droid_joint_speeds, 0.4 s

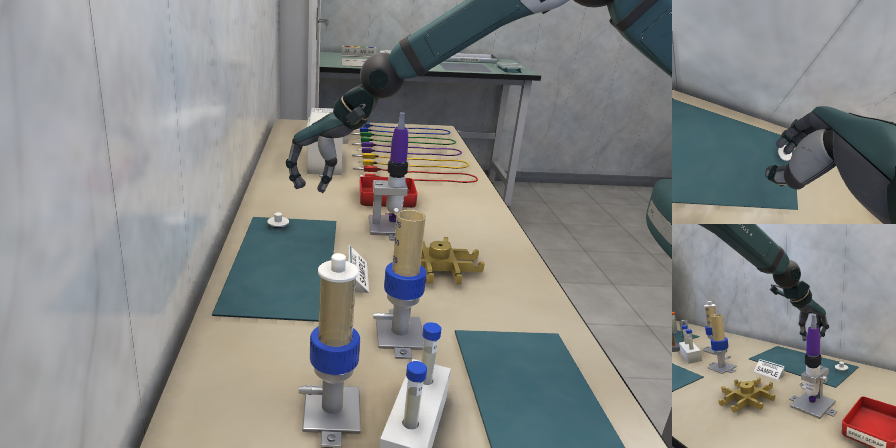R joints 8 43 82 17 12, 744 -78 132, 3 12 -99, 95 -31 0, 31, tips 15 24 124, 21 70 125, 4 70 125. Torso joints 588. Base. Camera 591 935 514, 9 -91 -41, -99 -12 4

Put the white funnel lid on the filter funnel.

[0.13, 0.67, -1.06, 0.41, -0.46, 0.67, 0.000, 0.000, 0.000, 0.000, 0.000, 0.000, 0.000, 0.000, 0.000, 0.000, 0.000, 0.000, 0.000]
